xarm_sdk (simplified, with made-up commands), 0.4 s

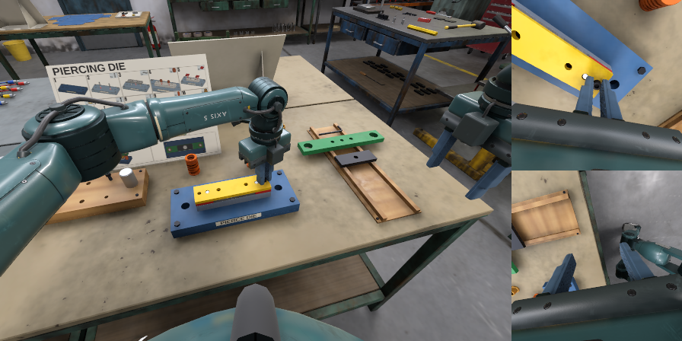R 388 -331 213, -1 -1 -100, -97 -26 1, 68. L 519 -21 78, 0 0 -100, 59 -81 0, 12. Base. Head 0 43. Camera 112 0 481, 73 0 -68, 0 -100 0
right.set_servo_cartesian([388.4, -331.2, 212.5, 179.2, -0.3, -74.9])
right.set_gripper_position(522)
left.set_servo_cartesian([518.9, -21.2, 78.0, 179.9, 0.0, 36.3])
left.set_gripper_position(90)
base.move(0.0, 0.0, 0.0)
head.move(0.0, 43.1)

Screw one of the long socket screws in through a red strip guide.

right.set_servo_cartesian([388.3, -331.2, 212.6, 179.2, -0.3, -74.9])
left.set_servo_cartesian([517.8, -21.3, 76.0, 179.8, -0.1, -15.5])
left.set_gripper_position(0)
base.move(-0.1, 0.2, 0.0)
